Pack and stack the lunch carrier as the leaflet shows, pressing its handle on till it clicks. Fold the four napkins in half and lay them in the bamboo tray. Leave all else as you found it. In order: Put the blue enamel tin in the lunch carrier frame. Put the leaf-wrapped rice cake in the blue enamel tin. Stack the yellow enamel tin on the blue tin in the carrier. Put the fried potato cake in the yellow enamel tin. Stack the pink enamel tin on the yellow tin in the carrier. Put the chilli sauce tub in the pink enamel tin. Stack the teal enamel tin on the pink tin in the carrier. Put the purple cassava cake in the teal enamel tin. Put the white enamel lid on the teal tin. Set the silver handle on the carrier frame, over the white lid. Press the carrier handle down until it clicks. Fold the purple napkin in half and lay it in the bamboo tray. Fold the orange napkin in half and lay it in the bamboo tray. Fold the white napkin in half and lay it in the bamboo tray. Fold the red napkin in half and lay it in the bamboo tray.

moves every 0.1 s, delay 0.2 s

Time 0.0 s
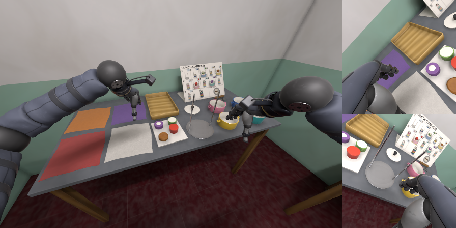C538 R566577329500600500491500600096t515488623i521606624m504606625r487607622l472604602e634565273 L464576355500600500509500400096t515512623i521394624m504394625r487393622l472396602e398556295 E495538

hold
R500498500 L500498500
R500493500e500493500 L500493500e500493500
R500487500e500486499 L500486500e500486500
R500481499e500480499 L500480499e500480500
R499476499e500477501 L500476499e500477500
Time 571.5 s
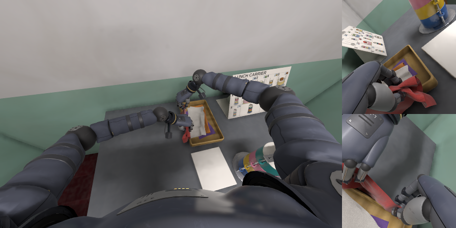C554 R526642365520598503403520484000t514539625i520553626m504550626r488547622l473549610e594572317 L528650328519598502403519484000t516455622i521442625m504443625r488447622l472445609e423597292 E491554

R515504505500501498500 L515502505500500498500
R514505506500501499500 L514503505500501498500
R514506506500501499500 L513503505
R513506506500501499500 L513502505501501499500
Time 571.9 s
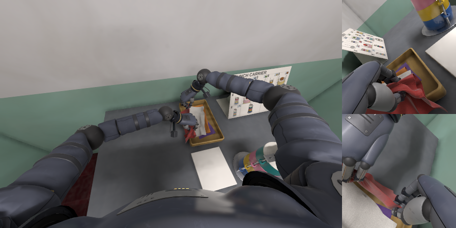C554 R532643367522597504404523486000t514539625i520553626m504550626r488547622l473549610e595571316 L534651330521598503403522485000t516455622i521442625m504443625r488447622l472445609e428598293 E491554

R512505506 L512502505501501499500
R512505506500501499500 L511502505500501499500e512498504
R512506506 L511502505500501499500
R512506506 L511502506
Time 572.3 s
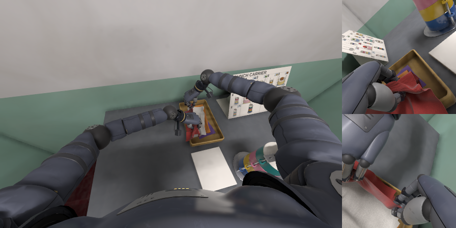C554 R538646370523597503404524487000t514539625i520553626m504550626r488547622l473549610e596572316 L539652333523597503404523487000t516455622i521442625m504443625r488447622l472445609e434599294 E491554

R512506506 L512503505500501499500
R512507506501501499500 L512503505
R510507505 L510503505
R508506505 L509503504
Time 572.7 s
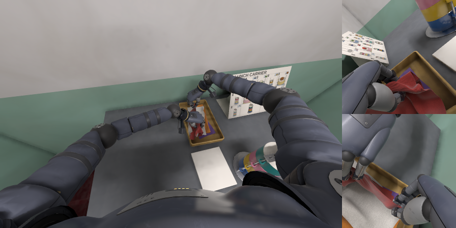C554 R543649372524597503404524488000t514539625i520553626m504550626r488547622l473549610e596573315 L544653335524597502404524488000t516455622i521442625m504443625r488447622l472445609e441599295 E491554

R507505504 L507503504
R507506504 L508503504
R508507504 L508503504
R507507504 L508503504500501499500
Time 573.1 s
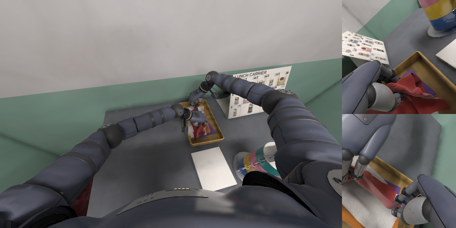C554 R547651375525597503404525489000t514539625i520553626m504550626r488547622l473549610e596575315 L548655337524597502404524488000t516455622i521442625m504443625r488447622l472445609e446599295 E491554

R506505504500501500500 L506503504e509498501
R504504503 L505503502e507495503
R503502502 Le503496502
hold
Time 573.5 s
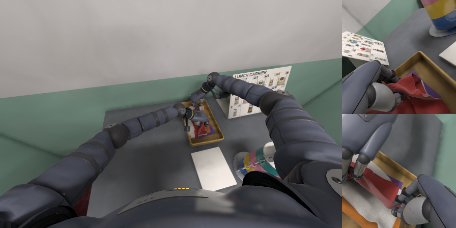C554 R550654376525597503404525490000t514539625i520553626m504550626r488547622l473549610e595576315 L552656339525597502404525489000t516455622i521442625m504443625r488447622l472445609e452598296 E491554

L500499500
hold
hold
hold
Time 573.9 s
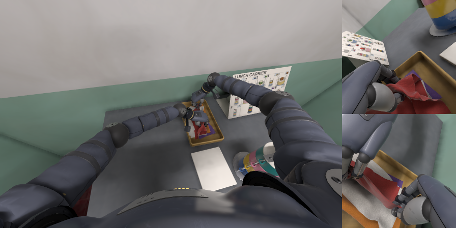C554 R550655377525597503404525489000t514539625i520553626m504550626r488547622l473549610e595577315 L552656339525597502404525489000t516455622i521442625m504443625r488447622l472445609e452598296 E491554

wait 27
R501500500 L502500500
R502501500500499500500 L504500500501499500500
R504502501 L506500500
R504502501500499500500 L507501500500499501500
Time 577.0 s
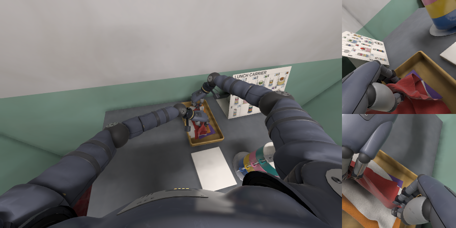C554 R550655377525597503404525489000t514539625i520553626m504550626r488547622l473549610e595577315 L552656339525597502404525489000t516455622i521442625m504443625r488447622l472445609e452598296 E491554

R505502501500499500500 L507501501
R505502500500499500500 L507500500500499500500
R505502500500499500500 L507500500
R505502500500499500500 L507500500500499500500
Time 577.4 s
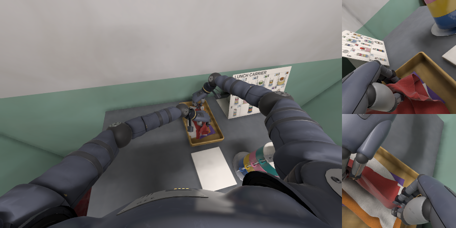C554 R552655377525597504404525488000t514539625i520553626m504550626r488547622l473549610e594577315 L555657339524597503404524488000t516455622i521442625m504443625r488447622l472445609e455598296 E491554

R504502501500499500500 L507500500500499500500
R503502501500499500500 L505500500
L503500500500499500500
hold
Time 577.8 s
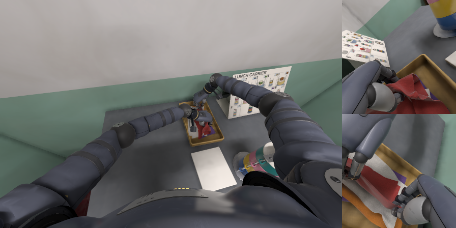C554 R554656377524597504404525487000t514539625i520553626m504550626r488547622l473549610e595578315 L558657340524597503404525487000t516455622i521442625m504443625r488447622l472445609e459598296 E491554

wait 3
Lt501490496
Lt500495498i500507497m500501499r500499500l500498500
Lt499504501i500502499m500498500r500495500l500494500
Lt499512502i500497500m500496500r500492500
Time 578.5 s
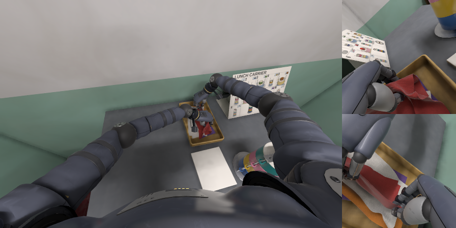C554 R555657377524597504404525486000t514539625i520553626m504550626r488547622l473549610e594578315 L559657340524597503404524486000t516455622i521442625m504443625r488447622l472445609e459598295 E491554

Lt499513503i500496501m500496501r500493500l500493500
Lt500510502
Lt500504500i500498500
hold
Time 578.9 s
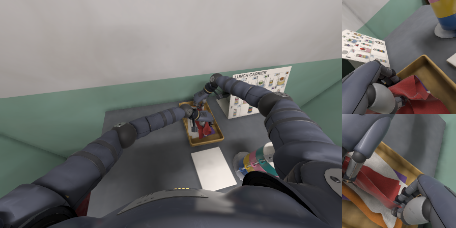C554 R555657377524597504404525486000t514539625i520553626m504551626r488547622l473549610e594578315 L559657340524597503404525486014t515468625i521439626m504439625r487438622l472437610e459598295 E491554

Lt500499500
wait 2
L499500499
L500499497
L500499495
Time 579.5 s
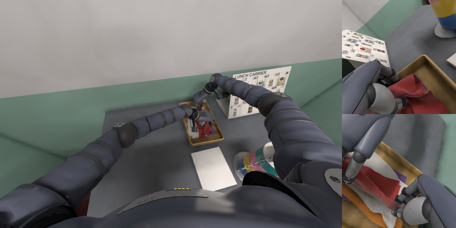C554 R555657377524597504404525486000t514539625i520553626m504551626r488547622l473549610e594578315 L559657340524597503404525486015t515468625i521438625m504438625r487438622l472436610e459598295 E491554

L500499495
L499500496
L499500496
L500499495
